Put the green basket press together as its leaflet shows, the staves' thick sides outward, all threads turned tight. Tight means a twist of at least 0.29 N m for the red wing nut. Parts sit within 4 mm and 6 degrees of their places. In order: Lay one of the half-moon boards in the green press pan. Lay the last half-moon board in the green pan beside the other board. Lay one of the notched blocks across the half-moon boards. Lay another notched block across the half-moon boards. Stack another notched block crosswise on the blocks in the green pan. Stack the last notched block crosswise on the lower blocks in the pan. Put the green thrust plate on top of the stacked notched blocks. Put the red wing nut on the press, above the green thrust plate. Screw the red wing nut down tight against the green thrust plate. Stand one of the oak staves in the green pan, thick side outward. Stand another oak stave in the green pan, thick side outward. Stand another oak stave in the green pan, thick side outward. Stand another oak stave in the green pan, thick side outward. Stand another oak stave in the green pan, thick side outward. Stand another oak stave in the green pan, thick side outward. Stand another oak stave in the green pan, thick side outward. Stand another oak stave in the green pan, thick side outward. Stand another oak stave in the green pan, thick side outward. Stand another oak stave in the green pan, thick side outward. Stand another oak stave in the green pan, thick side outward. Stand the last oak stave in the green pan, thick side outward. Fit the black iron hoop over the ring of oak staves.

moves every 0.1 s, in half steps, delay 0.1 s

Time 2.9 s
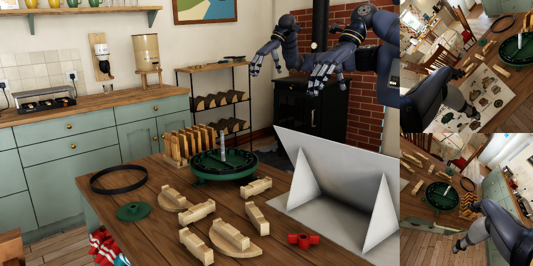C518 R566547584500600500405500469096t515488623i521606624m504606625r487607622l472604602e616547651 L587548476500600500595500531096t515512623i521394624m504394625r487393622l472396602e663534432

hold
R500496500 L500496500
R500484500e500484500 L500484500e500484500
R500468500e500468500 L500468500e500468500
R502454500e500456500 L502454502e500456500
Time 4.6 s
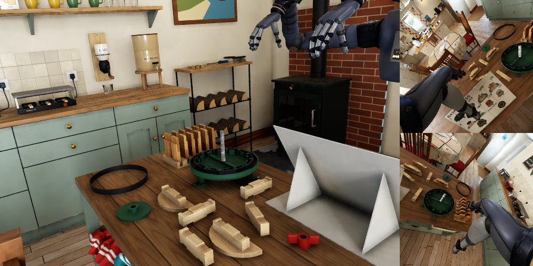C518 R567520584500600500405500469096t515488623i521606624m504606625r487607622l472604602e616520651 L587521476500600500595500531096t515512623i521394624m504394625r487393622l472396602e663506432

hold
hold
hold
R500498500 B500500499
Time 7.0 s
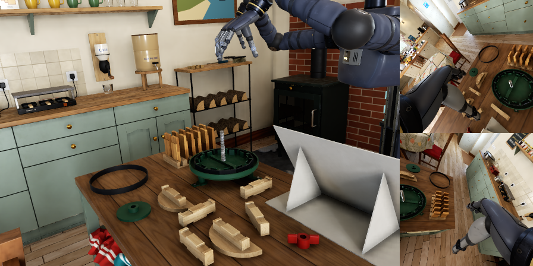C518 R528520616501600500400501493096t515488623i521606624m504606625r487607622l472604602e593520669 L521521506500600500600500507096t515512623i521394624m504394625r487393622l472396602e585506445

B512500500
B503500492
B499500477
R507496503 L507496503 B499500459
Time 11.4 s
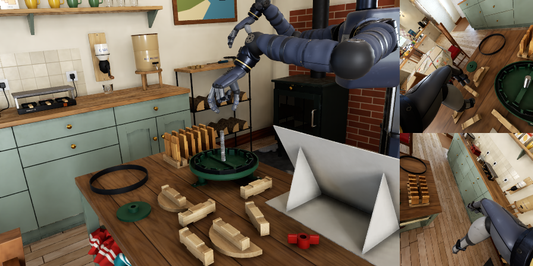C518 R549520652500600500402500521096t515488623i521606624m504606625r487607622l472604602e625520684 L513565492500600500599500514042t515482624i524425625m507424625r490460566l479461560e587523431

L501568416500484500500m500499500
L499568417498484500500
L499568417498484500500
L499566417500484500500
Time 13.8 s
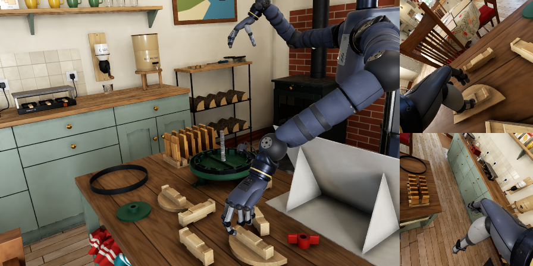C518 R549520652500600500402500521096t515488623i521606624m504606625r487607622l472604602e625520684 L514623423500600500583500555044t515483624i524424625m507424625r490460566l478461560e600529424

L526486477
L526490477
L519500482
L509512492
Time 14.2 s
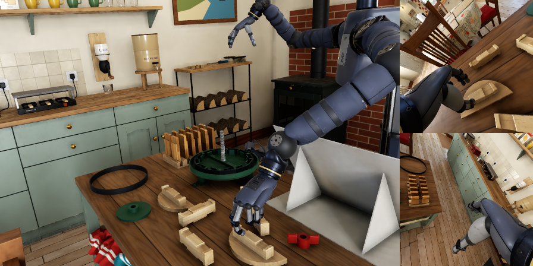C518 R550520652500600500402500521096t515488623i521606624m504606625r487607622l472604602e625520684 L519622419499600500583500556044t515483624i524424625m507424625r490460566l478461560e605526422

L502512498
L500506500
hold
hold
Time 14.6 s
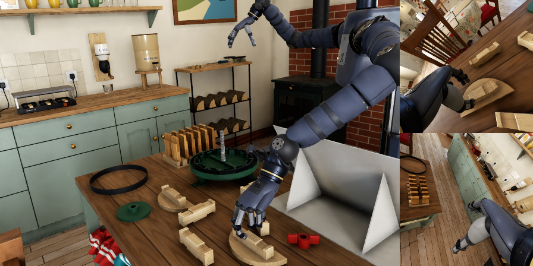C518 R549520652500600500402500521096t515488623i521606624m504606625r487607622l472604602e625520684 L520623418500600500583500556044t515483624i524424625m507424625r490460566l478461560e604527422

L518492487
L532486474
L532494474
L521508484
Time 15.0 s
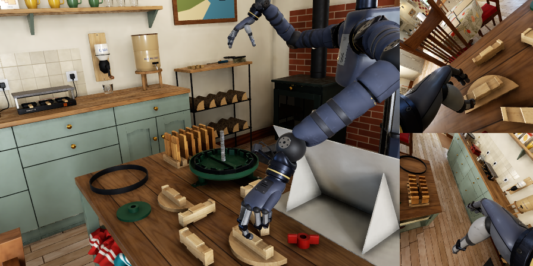C518 R550520652500600500402500521096t515488623i521606624m504606625r487607622l472604602e625520684 L525622414500600500583501556044t515483624i524424625m507424625r490460566l478461560e608523420

L509510494
L504506497
L500504500
hold
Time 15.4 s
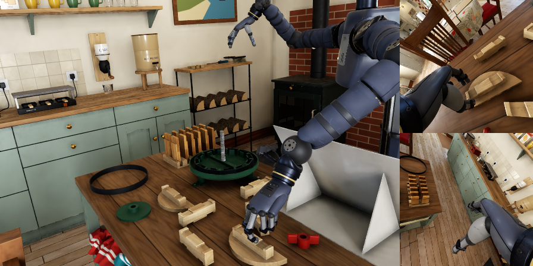C518 R549520652500600500402500521096t515488623i521606624m504606625r487607622l472604602e625520684 L526623413500600500583500556044t515483624i524424625m507424625r490460566l478461560e608524420

hold
hold
L500520500
L500540500
L500548500
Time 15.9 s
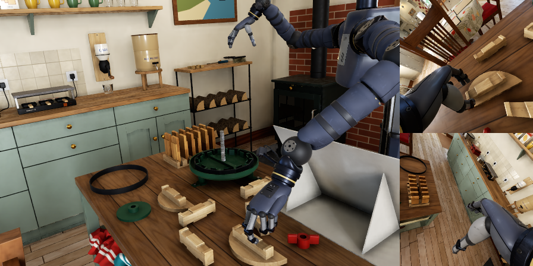C518 R550520652500600500402500521096t515488623i521606624m504606625r487607622l472604602e625520684 L526626414500600500583500556044t515483624i524424625m507424625r490460566l478461560e606526421

L500540500500498500500
L500524502
hold
hold
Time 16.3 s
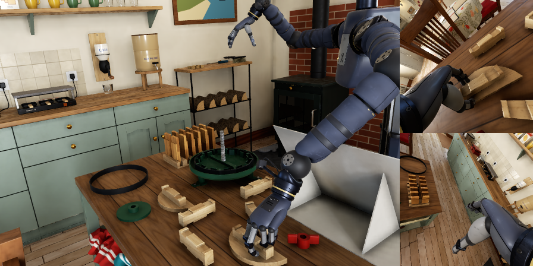C518 R549520652500600500402500521096t515488623i521606624m504606625r487607622l472604602e625520684 L526633414500600500583500556044t515483624i524424625m507424625r490460566l478461560e604530422

hold
L500502498t500496500i500504500m500504500
L500504498t500488500i500512500m500512500
Lt500488500m500512500
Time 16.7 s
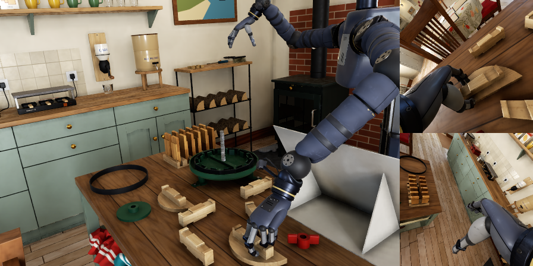C518 R550520652500600500402500521096t515488623i521606624m504606625r487607622l472604602e625520684 L526633413500600500583500556040t515481624i524426625m507426625r490460566l478461560e604530422

Lt500489500i500512500m500512500
Lt500499500i500501500m500500499
Lt501490496i499505498m499504497r500499498l501500499
Lt502476491i498510496m499510495r500500497l501500497
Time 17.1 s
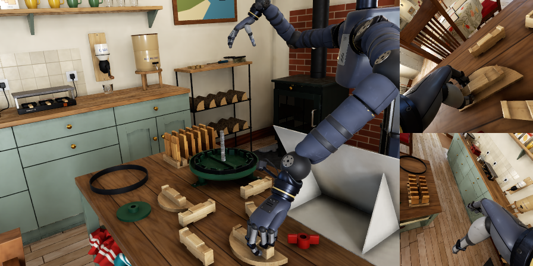C518 R550520652500600500402500521096t515488623i521606624m504606625r487607622l472604602e625520684 L526634413500600500583500556023t515473625i524435626m507434625r490460566l478461560e604530422

Lt503469487i498515494m499514494
Lr500500497l501500497
Lt504470488i498516495m499515494r500500497
Ll500500498
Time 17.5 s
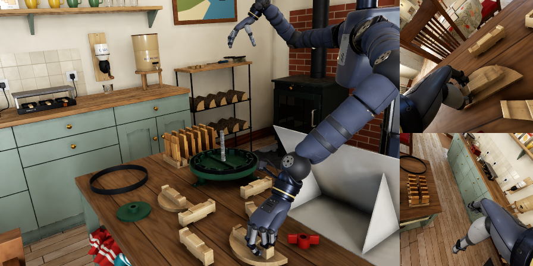C518 R549520652500600500402500521096t515488623i521606624m504606625r487607622l472604602e625520684 L526634413500600500583500556020t515470623i524435625m506435624r490460562l479461556e604530422

Lr500500497l500500498
Ll500500498
hold
Lr500499498l500499498
L500496500
L500480502
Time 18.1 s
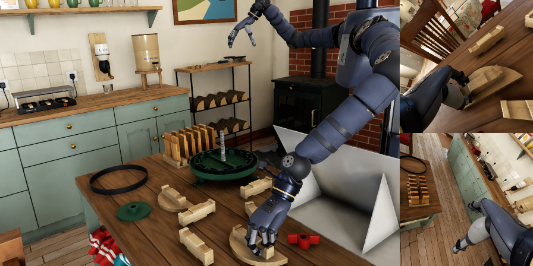C518 R550520652500600500402500521096t515488623i521606624m504606625r487607622l472604602e625520684 L526634413500600500583500556020t515471624i524436625m505436624r490460558l479460553e604530422

L499460508i498516494m500515494r500499499l500499499
L496448531
L492446558502500500500
L488448581r499499499l500499499
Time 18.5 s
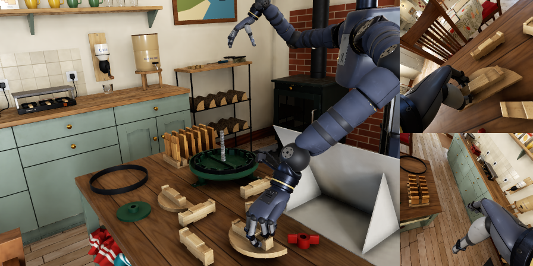C518 R550520651500600500402500521096t515488623i521606624m504606625r487607622l472604602e625520684 L525626418500600500583500556020t515471624i524436625m506436625r490459557l478459552e607525421

L486448592502500502500
L485454598
L486464600502502502500
L484474604504502501500e466516516
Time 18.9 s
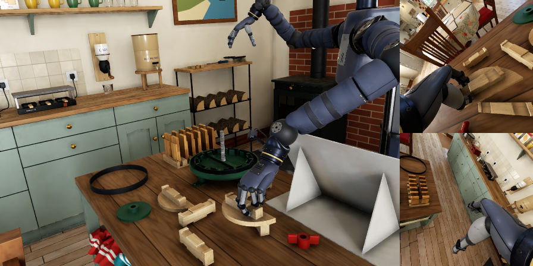C518 R549520652500600500402500521096t515488623i521606624m504606625r487607622l472604602e625520684 L522615438499600501583500556020t515471624i524436625m506436625r490458556l478458551e605525421

L483480609e459522522
L483484609502500502500e456530526
L485490608e453532531
L485492608502500502500e450532536
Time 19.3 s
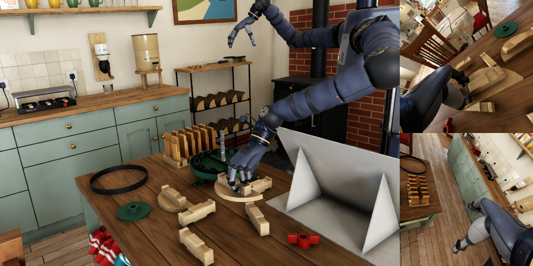C518 R549520652500600500402500521096t515488623i521606624m504606625r487607622l472604602e626520684 L518612460498600503583500556020t515471624i524436625m506436625r490458556l478458551e595531427

L483492609502500502500
L485494608504500501500
L483492609
L485494606
